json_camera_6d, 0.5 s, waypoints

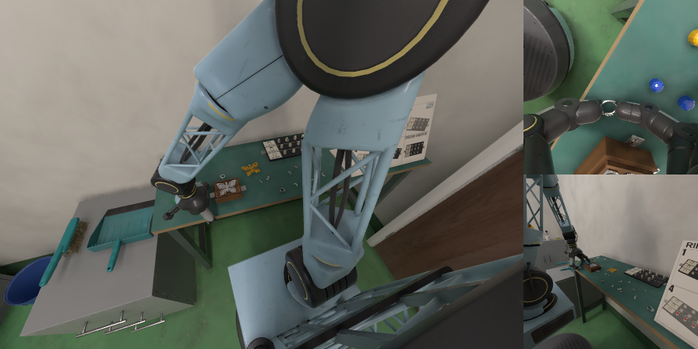R -227 145 688, 0 53 85, -70 -60 38, 14, tips 0 -22 157, 30 114 165, 0 15 161, -30 113 166. Camera 625, 0 -64 -77
{"arm": {"position": [-0.227, 0.145, 0.688], "rotation": [-0.710, 0.599, -0.370, -0.704, -0.601, 0.379], "gripper": 0.014, "thumb": [0.000, -0.022, 0.157], "index": [0.030, 0.114, 0.165], "middle": [0.000, 0.015, 0.161], "ring": [-0.030, 0.113, 0.166]}}

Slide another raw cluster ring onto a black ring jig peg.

{"arm": {"position": [-0.228, 0.135, 0.677], "rotation": [-0.711, 0.599, -0.369, -0.704, -0.603, 0.376], "gripper": 0.000, "thumb": [0.000, -0.020, 0.157], "index": [0.030, 0.112, 0.167], "middle": [0.000, 0.012, 0.159], "ring": [-0.030, 0.111, 0.168]}}
